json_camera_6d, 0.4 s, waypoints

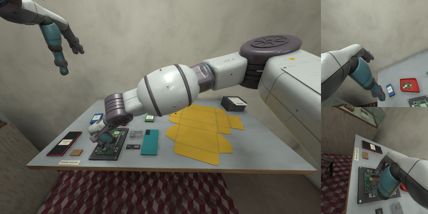R -252 176 492, -2 84 54, -89 -26 37, 6, tips 24 39 134, 26 77 135, 9 54 93. L -321 -176 387, -7 62 78, 13 78 -61, 119, tips 22 14 152, 30 -130 154, 6 -130 154. Base. Camera 1244, 0 -85 -52
{"right": {"position": [-0.252, 0.176, 0.492], "rotation": [-0.454, 0.469, -0.758, -0.891, -0.260, 0.372], "gripper": 0.006, "thumb": [0.024, 0.039, 0.134], "index": [0.026, 0.077, 0.135], "middle": [0.009, 0.054, 0.093]}, "left": {"position": [-0.321, -0.176, 0.387], "rotation": [0.989, -0.057, 0.134, 0.127, 0.782, -0.610], "gripper": 0.119, "thumb": [0.022, 0.014, 0.152], "index": [0.030, -0.130, 0.154], "middle": [0.006, -0.130, 0.154]}, "base": [0.000, 0.000, 0.000]}

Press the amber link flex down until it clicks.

{"right": {"position": [-0.247, 0.169, 0.496], "rotation": [-0.696, 0.383, -0.607, -0.717, -0.395, 0.574], "gripper": 0.006, "thumb": [0.024, 0.039, 0.134], "index": [0.026, 0.077, 0.135], "middle": [0.009, 0.054, 0.092]}, "left": {"position": [-0.321, -0.175, 0.387], "rotation": [0.989, -0.056, 0.134, 0.127, 0.782, -0.610], "gripper": 0.119, "thumb": [0.022, 0.014, 0.152], "index": [0.030, -0.130, 0.154], "middle": [0.006, -0.130, 0.154]}, "base": [0.000, 0.000, 0.000]}
